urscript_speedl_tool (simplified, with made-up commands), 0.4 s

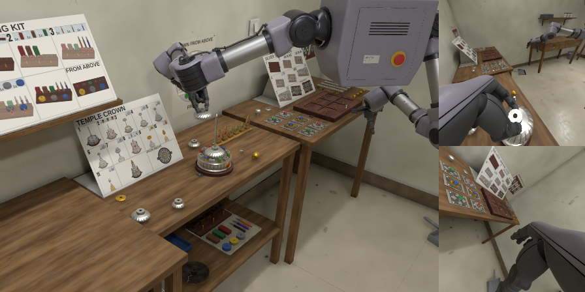R 687 700 1661, 34 92 20, 10 -25 96, 96, tips 15 -12 123, 26 105 124, 5 106 125, -16 106 122, -40 102 103. L -34 613 1526, 33 84 -42, -71 -7 -70, 14, tips 13 -23 124, 21 -58 127, 5 -45 63, -12 -43 56, -28 -40 51. Base. Camera 888, 2 45 89, 100 -5 0

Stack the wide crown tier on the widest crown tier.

right: speedl(in_tool([0.000, 0.000, 0.000, 0.00, 0.00, 0.00]), a=5)
right: rq_move(0)
right: set_thumb([0.000, 0.000, 0.000])
right: set_index([0.000, 0.000, 0.000])
right: set_middle([0.000, 0.000, 0.000])
right: set_ring([0.000, 0.000, 0.000])
right: set_little([0.000, 0.000, 0.000])
left: speedl(in_tool([0.057, -0.117, -0.017, -0.03, -0.10, 0.01]), a=5)
left: rq_move(255)
left: set_thumb([0.000, 0.000, 0.000])
left: set_index([0.000, 0.000, 0.000])
left: set_middle([0.000, 0.000, 0.000])
left: set_ring([0.000, 0.000, 0.000])
left: set_little([0.000, 0.000, 0.000])
set_base([0.000, 0.000, 0.000])
